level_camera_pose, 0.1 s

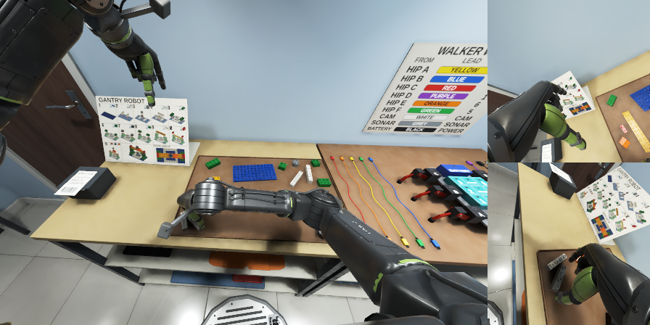R -164 495 266, -1 100 0, -73 0 68, 48, tips 15 4 125, 15 90 125, 6 44 74, -10 40 67, -21 39 60. L -232 163 449, 0 100 0, 12 0 -99, 72, tips 15 12 123, 15 -105 124, 6 -44 74, -10 -40 66, -21 -39 60. Base. Camera 547, 0 68 73, 100 0 0
R459624316499600500427500568048t500500500i500500500m500500500r500500500l500500500 L442541362500600500512500401072t500500500i500500500m500500500r500500500l500500500 B500500500

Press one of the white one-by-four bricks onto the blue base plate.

R459626316499600500426500568048i500499500
